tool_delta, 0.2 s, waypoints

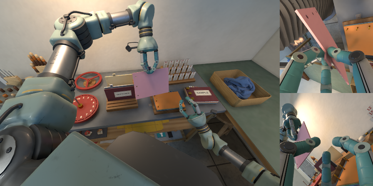R 257 479 368, -44 -43 79, -14 90 41, 27, tips 0 -21 146, 18 11 147, -19 11 146. L 46 321 424, 12 86 -50, -30 51 81, 0, tips 0 10 146, 5 -4 145, -4 -3 146. Base. Head 28 48. Camera 624, 0 75 66, 100 0 0

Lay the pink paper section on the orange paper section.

R473483514524496502500t500500500i500500500m500500500 L480485489520499494535t500473481i468518471m530519468 B500500500 E500500
